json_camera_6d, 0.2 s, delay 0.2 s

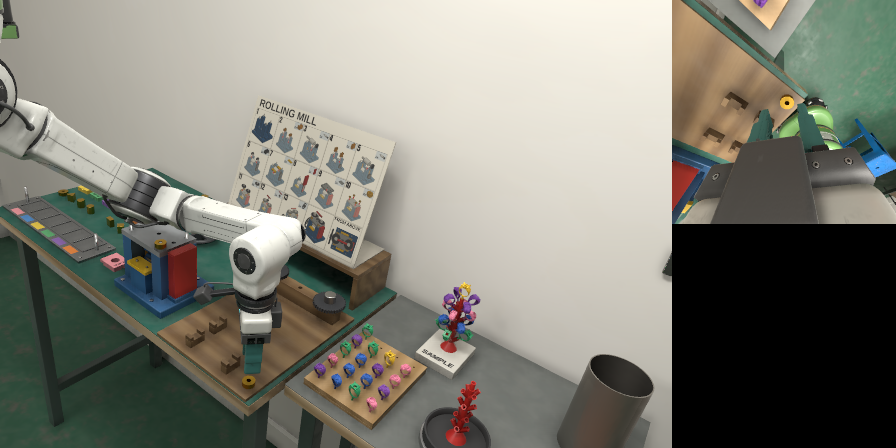R -153 242 954, -13 88 46, 21 48 -85, 38. Base. Camera 741, 12 -88 -46
{"arm": {"position": [-0.153, 0.242, 0.954], "rotation": [0.970, 0.011, 0.244, 0.209, 0.482, -0.851], "gripper": 0.038}, "base": [0.000, 0.000, 0.000]}

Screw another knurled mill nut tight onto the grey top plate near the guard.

{"arm": {"position": [-0.153, 0.254, 0.959], "rotation": [0.957, -0.024, 0.288, 0.264, 0.476, -0.839], "gripper": 0.038}, "base": [0.000, 0.000, 0.000]}
